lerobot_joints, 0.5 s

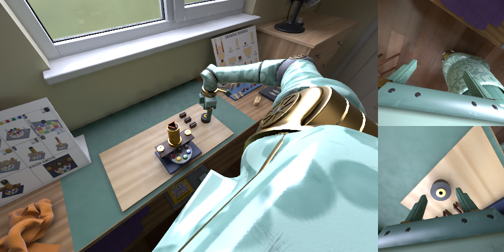R joints 31 79 -44 85 -122 80 116, 393 -556 788, 0 0 -100, -70 72 0, 68. L joints -19 6 7 122 47 -116 35, 243 297 673, 0 0 -100, 0 -100 0, 110. Torso joints 297. Base. Head -52 49. Camera 129 -62 1329, 40 -52 -76, -79 -61 0
{"right_j1.pos": 31.2, "right_j2.pos": 78.6, "right_j3.pos": -44.0, "right_j4.pos": 85.2, "right_j5.pos": -122.3, "right_j6.pos": 80.4, "right_j7.pos": 116.1, "right_grip.pos": 62, "left_j1.pos": -19.2, "left_j2.pos": 5.7, "left_j3.pos": 7.4, "left_j4.pos": 121.7, "left_j5.pos": 46.9, "left_j6.pos": -115.5, "left_j7.pos": 35.1, "left_grip.pos": 100, "t1.pos": 297.0, "forward.pos": 0.0, "left.pos": 0.0, "turn_left.pos": 0.0, "pan.pos": -52.5, "tilt.pos": 49.4}

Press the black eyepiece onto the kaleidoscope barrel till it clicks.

{"right_j1.pos": 30.7, "right_j2.pos": 75.6, "right_j3.pos": -44.6, "right_j4.pos": 82.0, "right_j5.pos": -123.3, "right_j6.pos": 78.5, "right_j7.pos": 115.9, "right_grip.pos": 62, "left_j1.pos": -19.2, "left_j2.pos": 5.7, "left_j3.pos": 7.4, "left_j4.pos": 121.7, "left_j5.pos": 46.9, "left_j6.pos": -115.5, "left_j7.pos": 35.1, "left_grip.pos": 100, "t1.pos": 297.0, "forward.pos": 0.0, "left.pos": 0.0, "turn_left.pos": 0.0, "pan.pos": -52.4, "tilt.pos": 49.4}
